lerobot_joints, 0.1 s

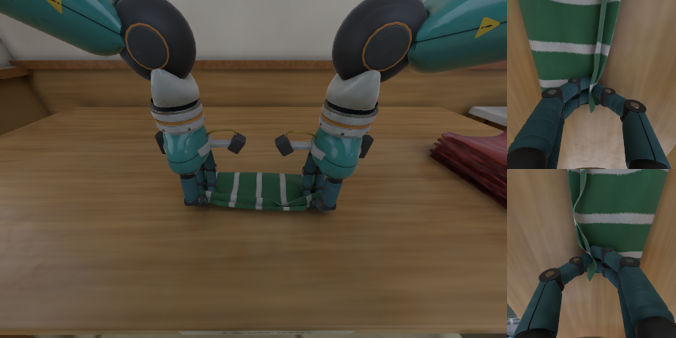R joints 74 47 -81 106 -109 75 -102, 411 -114 818, 7 0 -100, 100 -1 7, 0, tips 0 -8 146, 12 4 147, -12 5 146. L joints 91 43 -101 103 -99 60 -101, 420 94 818, 7 -1 -100, -100 4 -7, 0, tips 0 10 146, 12 -5 146, -12 -6 146. Torso joints 488. Base. Head 0 38. Camera 194 0 1058, 79 0 -62, 0 -100 0
{"right_j1.pos": 74.2, "right_j2.pos": 46.6, "right_j3.pos": -81.2, "right_j4.pos": 106.4, "right_j5.pos": -108.7, "right_j6.pos": 75.4, "right_j7.pos": -102.1, "right_grip.pos": 0, "right_thumb_x.pos": 0.0, "right_thumb_y.pos": -8.0, "right_thumb_z.pos": 145.8, "right_index_x.pos": 11.5, "right_index_y.pos": 3.9, "right_index_z.pos": 146.6, "right_middle_x.pos": -11.5, "right_middle_y.pos": 4.8, "right_middle_z.pos": 145.8, "left_j1.pos": 91.0, "left_j2.pos": 42.6, "left_j3.pos": -101.4, "left_j4.pos": 102.6, "left_j5.pos": -98.6, "left_j6.pos": 60.0, "left_j7.pos": -101.0, "left_grip.pos": 0, "left_thumb_x.pos": 0.0, "left_thumb_y.pos": 9.9, "left_thumb_z.pos": 145.5, "left_index_x.pos": 11.5, "left_index_y.pos": -5.1, "left_index_z.pos": 146.5, "left_middle_x.pos": -11.5, "left_middle_y.pos": -5.8, "left_middle_z.pos": 145.6, "t1.pos": 488.1, "forward.pos": 0.0, "left.pos": 0.0, "turn_left.pos": 0.0, "pan.pos": -0.1, "tilt.pos": 38.0}

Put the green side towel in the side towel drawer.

{"right_j1.pos": 74.4, "right_j2.pos": 46.8, "right_j3.pos": -81.1, "right_j4.pos": 106.4, "right_j5.pos": -108.5, "right_j6.pos": 75.6, "right_j7.pos": -102.3, "right_grip.pos": 0, "right_thumb_x.pos": 0.0, "right_thumb_y.pos": 20.0, "right_thumb_z.pos": 128.7, "right_index_x.pos": 11.5, "right_index_y.pos": -17.6, "right_index_z.pos": 134.8, "right_middle_x.pos": -11.5, "right_middle_y.pos": -14.1, "right_middle_z.pos": 135.4, "left_j1.pos": 91.3, "left_j2.pos": 42.8, "left_j3.pos": -101.3, "left_j4.pos": 102.6, "left_j5.pos": -98.2, "left_j6.pos": 60.4, "left_j7.pos": -101.1, "left_grip.pos": 0, "left_thumb_x.pos": 0.0, "left_thumb_y.pos": -17.3, "left_thumb_z.pos": 129.3, "left_index_x.pos": 11.5, "left_index_y.pos": 15.7, "left_index_z.pos": 135.4, "left_middle_x.pos": -11.5, "left_middle_y.pos": 13.1, "left_middle_z.pos": 135.4, "t1.pos": 487.8, "forward.pos": 0.0, "left.pos": 0.1, "turn_left.pos": 0.0, "pan.pos": -0.1, "tilt.pos": 38.0}
